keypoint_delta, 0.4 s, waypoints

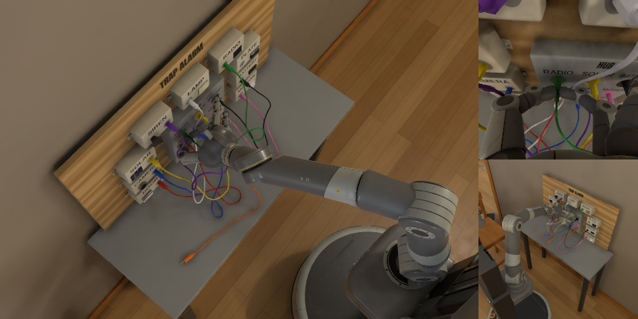R -106 1267 591, -64 56 52, 63 0 78, 5, tips 0 -16 159, 30 126 155, 0 12 162, -30 126 156. Base. Camera 1490, 2 92 38, 100 -3 0

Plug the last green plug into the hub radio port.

R497500503503500504497500496t500511493i500500500m500483490r500500500 B500500500
